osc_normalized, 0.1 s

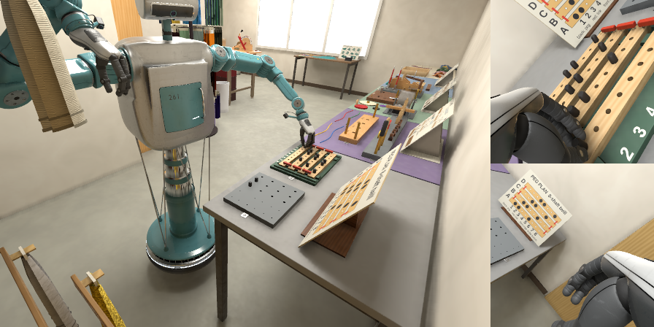R 356 -330 432, 0 0 -100, 95 30 0, 33, tips 15 23 124, 24 71 125, 6 70 125. L 428 549 27, 1 -1 -100, -99 16 -1, 6, tips 14 -36 124, 24 -57 125, 6 -57 125. Base. Camera 1042 -541 595, -60 62 -50, 70 71 4

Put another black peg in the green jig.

[0.000, 0.000, 0.000, 0.000, 0.000, 0.000, 0.32, 0.000, 0.000, 0.000, 0.000, 0.000, 0.000, 0.000, 0.000, 0.000, 0.000, 0.000, 0.000, 0.000, 0.000, 0.000, 1.00, 0.000, 0.000, 0.000, 0.000, 0.000, 0.000, 0.000, 0.000, 0.000, 0.000, 0.000, 0.000]
